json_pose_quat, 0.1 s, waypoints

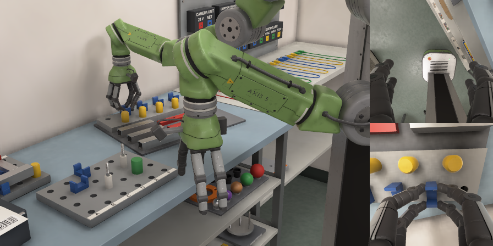R 411 -652 53, 0 0 -100, 93 38 0, 16, tips 18 -16 146, 18 16 146, -18 17 146, -18 -15 147. L 373 109 154, 0 0 -100, 0 -100 0, 126, tips 18 74 147, 18 -74 147, -18 -74 147, -18 74 147. Base. Camera 603 868 606, -24 -90 -38, -96 26 -2
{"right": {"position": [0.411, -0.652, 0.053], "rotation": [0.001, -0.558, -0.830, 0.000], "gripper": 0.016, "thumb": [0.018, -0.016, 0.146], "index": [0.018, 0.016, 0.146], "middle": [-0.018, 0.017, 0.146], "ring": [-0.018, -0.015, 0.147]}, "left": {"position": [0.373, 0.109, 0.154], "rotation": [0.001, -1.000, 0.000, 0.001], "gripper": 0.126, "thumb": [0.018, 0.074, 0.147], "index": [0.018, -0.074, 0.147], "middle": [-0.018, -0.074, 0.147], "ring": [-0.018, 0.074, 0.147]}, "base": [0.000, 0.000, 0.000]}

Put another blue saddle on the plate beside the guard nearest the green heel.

{"right": {"position": [0.411, -0.652, 0.070], "gripper": 0.001, "thumb": [0.018, 0.016, 0.128], "index": [0.018, -0.027, 0.117], "middle": [-0.018, -0.026, 0.118], "ring": [-0.018, 0.028, 0.116]}, "left": {"rotation": [0.000, -1.000, 0.000, 0.001]}, "base": [0.000, 0.000, 0.001]}
